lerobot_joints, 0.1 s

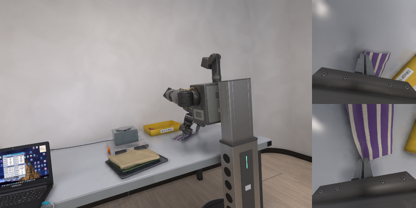R joints 93 19 -125 110 -44 -28 55, 523 -107 22, 36 19 -92, 81 43 40, 3. L joints 95 -7 -131 126 -76 -27 162, 399 128 22, 35 20 -91, 81 43 40, 3. Torso joints 709. Base. Camera -1008 878 545, 93 -35 -12, -36 -93 -11
{"right_j1.pos": 93.0, "right_j2.pos": 18.8, "right_j3.pos": -124.5, "right_j4.pos": 109.6, "right_j5.pos": -44.0, "right_j6.pos": -28.1, "right_j7.pos": 55.1, "right_grip.pos": 2, "left_j1.pos": 94.9, "left_j2.pos": -7.3, "left_j3.pos": -131.2, "left_j4.pos": 125.6, "left_j5.pos": -75.7, "left_j6.pos": -27.5, "left_j7.pos": 162.3, "left_grip.pos": 2, "t1.pos": 709.5, "forward.pos": 0.0, "left.pos": 0.0, "turn_left.pos": 0.0}

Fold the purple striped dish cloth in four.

{"right_j1.pos": 93.1, "right_j2.pos": 18.9, "right_j3.pos": -124.5, "right_j4.pos": 109.6, "right_j5.pos": -44.0, "right_j6.pos": -28.0, "right_j7.pos": 55.1, "right_grip.pos": 18, "left_j1.pos": 95.0, "left_j2.pos": -7.3, "left_j3.pos": -131.1, "left_j4.pos": 125.6, "left_j5.pos": -75.7, "left_j6.pos": -27.3, "left_j7.pos": 162.3, "left_grip.pos": 18, "t1.pos": 709.5, "forward.pos": 0.0, "left.pos": 0.0, "turn_left.pos": 0.0}
